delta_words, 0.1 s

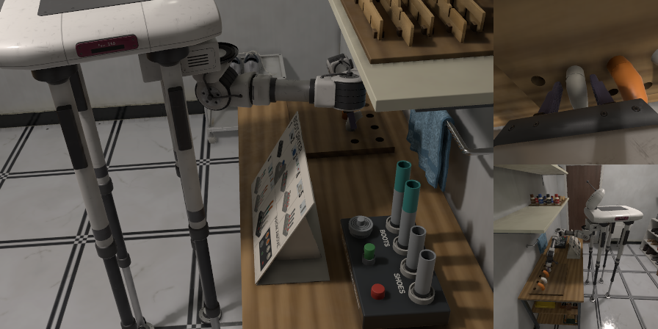R 299 1033 1676, 24 97 0, -3 0 100, 53. Base. Camera 1091, -4 58 81, 100 7 0

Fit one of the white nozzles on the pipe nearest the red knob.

R down 8 tipaway 0 close 29
